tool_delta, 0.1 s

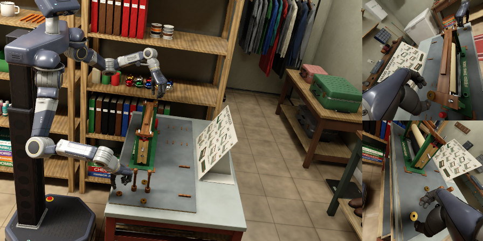R -136 1040 1296, 0 100 0, 65 0 76, 40, tips 15 19 124, 24 74 126, 6 74 125, -10 40 66, -22 39 59. L -26 837 1894, 1 100 2, -64 0 77, 35, tips 15 -21 124, 23 -72 125, 7 -72 125, -10 -40 66, -21 -39 60. Base. Camera 1114, 7 46 89, 99 -14 0

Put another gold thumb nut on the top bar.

R499501512500500500501t500500500i500500500m500500500r500500500l500500500 L500500500500500500501t500500500i500500500r500500500l500500500 B500500500
